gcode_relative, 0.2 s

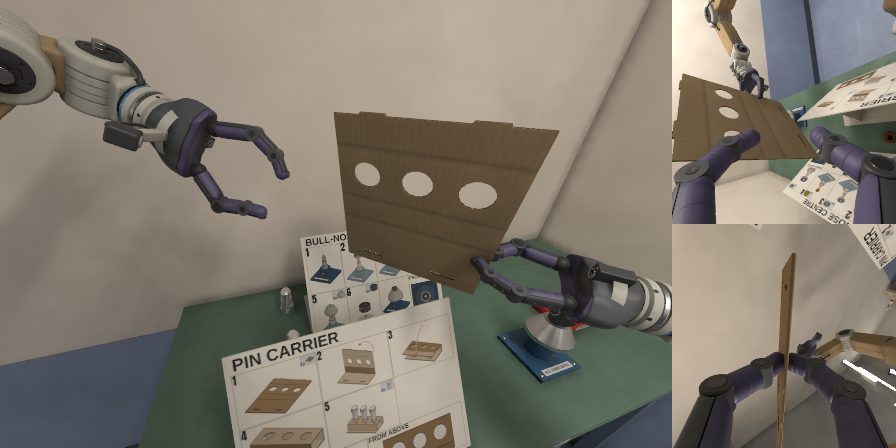R 421 -73 423, 13 99 5, -95 14 -28, 0, tips 0 -6 145, 0 7 145. L 348 208 516, 8 -86 -51, -25 48 -84, 44, tips 0 31 146, 0 -29 147. Base. Head 19 29. Camera 103 30 629, 82 29 -49, 33 -94 0

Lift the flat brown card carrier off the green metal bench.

T1 G91 G1 X7.3 Y-7.1 Z-1.9 A-1.3 B-7.1 C1.7 S0.0
T1 M100 (index) 0.0 -1.0 -1.0
T2 G91 G1 X-13.7 Y-6.9 Z-9.5 A-6.1 B5.7 C0.3 S44.6
